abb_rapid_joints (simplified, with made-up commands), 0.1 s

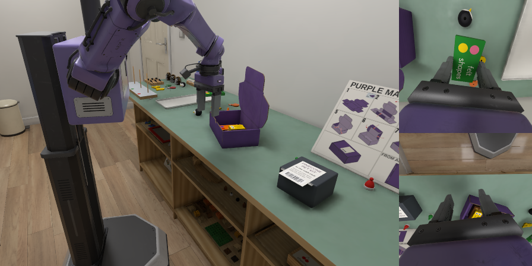R joints 148 36 40 122 -31 -76 47, 410 -156 982, 0 0 -100, -50 86 0, 60. L joints 140 27 15 93 -20 -65 42, 541 299 922, 0 0 -100, -11 99 0, 57. Torso joints 706. Base. Camera 225 -967 1274, 17 89 -42, 98 -18 1
T_ROB_R: MoveAbsJ [148.4,35.5,39.8,121.5,-31.4,-75.9,47.2], v10, fine, tool0;
T_ROB_R: g_MoveTo 59.7;
T_ROB_L: MoveAbsJ [139.6,27.0,15.2,92.9,-20.3,-65.1,42.5], v10, fine, tool0;
T_ROB_L: g_MoveTo 56.6;
Set_torso [705.8];
Set_base [0.0,0.0,0.0];

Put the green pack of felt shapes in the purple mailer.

T_ROB_R: MoveAbsJ [148.5,35.6,39.8,121.5,-31.3,-76.0,47.2], v10, fine, tool0;
T_ROB_L: MoveAbsJ [139.5,20.9,19.6,94.9,-18.3,-64.0,47.2], v300, fine, tool0;
T_ROB_L: g_MoveTo 54.6;
Set_torso [704.8];
